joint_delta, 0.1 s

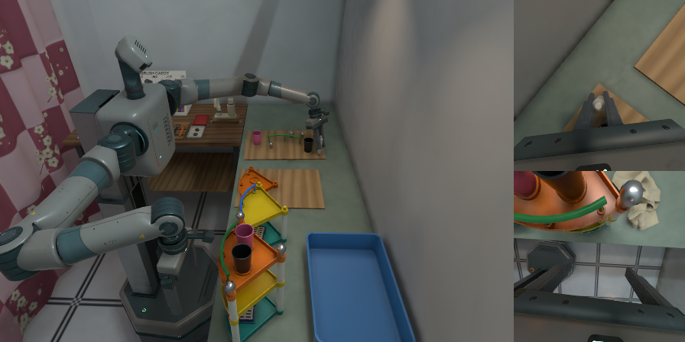R joints 83 96 -73 117 95 -99 21, 384 -579 256, 0 0 -100, 0 -100 0, 128. L joints 80 47 -93 50 102 -63 -38, 779 492 69, 24 -19 -95, -62 -79 0, 20. Torso joints 753. Base. Camera 668 -1091 1031, -12 80 -59, 99 14 -2

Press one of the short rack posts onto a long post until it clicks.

R501500501500501499500500 L545525485599475482587480 B500500500
